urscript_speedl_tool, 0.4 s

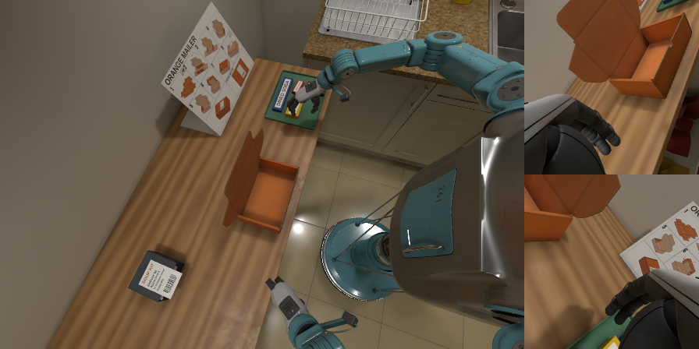R 104 766 569, -2 100 -1, -100 -2 -5, 56, tips 15 11 124, 21 83 125, 4 82 126. L 15 710 -51, 0 100 0, 67 0 -74, 40, tips 15 -20 124, 21 -74 126, 4 -74 125. Base. Camera 1762, -6 92 38, 100 7 0

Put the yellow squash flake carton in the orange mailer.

speedl(in_tool([-0.124, -0.028, 0.033, 0.05, -0.03, 0.77]), a=5) # right
rq_move(77) # right
set_thumb([0.000, -0.017, 0.000]) # right
set_index([0.000, 0.017, 0.000]) # right
set_middle([0.000, 0.017, 0.000]) # right
speedl(in_tool([0.000, 0.000, 0.000, 0.00, 0.00, 0.00]), a=5) # left
rq_move(150) # left
set_thumb([0.000, 0.000, 0.000]) # left
set_index([0.000, 0.000, 0.000]) # left
set_middle([0.000, 0.000, 0.000]) # left
set_base([0.000, 0.000, 0.000])
